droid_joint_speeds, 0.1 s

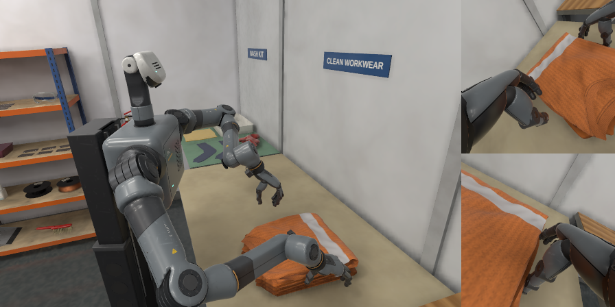R joints 26 48 -50 97 35 -44 45, 601 -157 54, -3 20 -98, 98 20 1, 96, tips 17 -11 123, 29 104 124, 6 105 125, -18 105 121. L joints 62 66 -82 140 40 -81 97, 444 95 190, -15 0 -99, -99 -7 15, 40, tips 17 -18 123, 26 -75 124, 6 -75 124, -15 -75 121. Torso joints 733. Base. Camera 356 -856 791, -4 92 -38, 100 2 -6

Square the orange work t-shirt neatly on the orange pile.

[-0.03, 0.00, 0.01, 0.06, -0.06, -0.04, 0.05, 0.00, 0.000, 0.000, 0.000, 0.000, 0.000, 0.000, 0.000, 0.000, 0.000, 0.000, 0.000, 0.000, 0.00, 0.00, 0.00, 0.00, 0.00, 0.00, 0.00, 0.58, 0.000, 0.000, 0.000, 0.000, 0.000, 0.000, 0.000, 0.000, 0.000, 0.000, 0.000, 0.000, 0.000, 0.000, 0.000, 0.00]
